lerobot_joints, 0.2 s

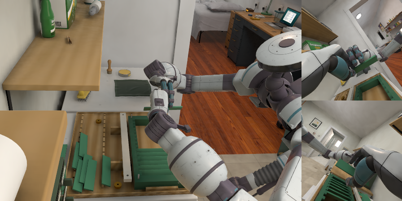R joints 90 47 -39 116 127 -47 -43, 630 -6 207, 2 76 -65, 0 65 76, 57, tips 21 19 153, 34 96 154, 9 97 155. L joints 105 50 -56 108 143 -46 -55, 672 15 216, -2 -74 -67, 1 67 -74, 0, tips 22 -47 153, 29 -67 154, 6 -67 154. Torso joints 275. Base. Camera 873 1059 825, -14 -87 -48, -99 12 7
{"right_j1.pos": 90.1, "right_j2.pos": 46.7, "right_j3.pos": -38.9, "right_j4.pos": 115.9, "right_j5.pos": 126.9, "right_j6.pos": -47.2, "right_j7.pos": -42.9, "right_grip.pos": 48, "right_thumb_x.pos": 21.1, "right_thumb_y.pos": 19.3, "right_thumb_z.pos": 153.1, "right_index_x.pos": 33.8, "right_index_y.pos": 95.8, "right_index_z.pos": 154.5, "right_middle_x.pos": 8.9, "right_middle_y.pos": 97.3, "right_middle_z.pos": 154.8, "left_j1.pos": 104.8, "left_j2.pos": 50.3, "left_j3.pos": -55.7, "left_j4.pos": 107.6, "left_j5.pos": 143.0, "left_j6.pos": -46.2, "left_j7.pos": -55.1, "left_grip.pos": 0, "left_thumb_x.pos": 21.5, "left_thumb_y.pos": -46.8, "left_thumb_z.pos": 152.6, "left_index_x.pos": 29.4, "left_index_y.pos": -67.4, "left_index_z.pos": 154.3, "left_middle_x.pos": 6.1, "left_middle_y.pos": -67.5, "left_middle_z.pos": 154.2, "t1.pos": 274.7, "forward.pos": 0.0, "left.pos": 0.0, "turn_left.pos": 0.0}

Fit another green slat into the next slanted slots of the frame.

{"right_j1.pos": 90.2, "right_j2.pos": 46.9, "right_j3.pos": -38.8, "right_j4.pos": 116.2, "right_j5.pos": 126.9, "right_j6.pos": -47.0, "right_j7.pos": -42.4, "right_grip.pos": 48, "right_thumb_x.pos": 21.1, "right_thumb_y.pos": 19.4, "right_thumb_z.pos": 153.2, "right_index_x.pos": 33.8, "right_index_y.pos": 95.9, "right_index_z.pos": 154.4, "right_middle_x.pos": 8.2, "right_middle_y.pos": 97.5, "right_middle_z.pos": 154.7, "left_j1.pos": 104.8, "left_j2.pos": 50.4, "left_j3.pos": -55.8, "left_j4.pos": 107.8, "left_j5.pos": 142.8, "left_j6.pos": -46.1, "left_j7.pos": -55.2, "left_grip.pos": 0, "left_thumb_x.pos": 23.5, "left_thumb_y.pos": -68.8, "left_thumb_z.pos": 144.5, "left_index_x.pos": 29.0, "left_index_y.pos": -52.7, "left_index_z.pos": 148.4, "left_middle_x.pos": 5.9, "left_middle_y.pos": -59.6, "left_middle_z.pos": 150.0, "t1.pos": 274.7, "forward.pos": -0.1, "left.pos": 0.0, "turn_left.pos": 0.0}
